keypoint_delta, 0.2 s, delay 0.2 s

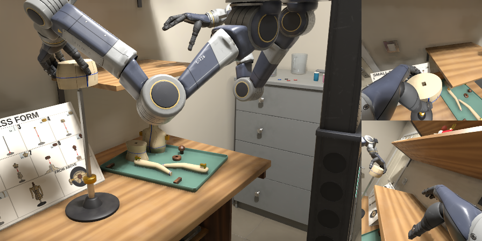R -10 95 1342, -61 74 -27, -74 -66 -13, 96, tips 15 -12 123, 21 106 124, 4 106 125, -13 107 122, -28 104 102. L -281 141 929, 36 80 47, 79 0 -61, 76, tips 15 -5 124, 21 -95 125, 4 -96 125, -12 -92 122, -28 -92 108. Base. Camera 560, -1 30 95, 100 3 0

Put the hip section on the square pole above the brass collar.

R500500500500500500500500500 L499516500489501510512501492t501480499i500510501m500508500r500503500
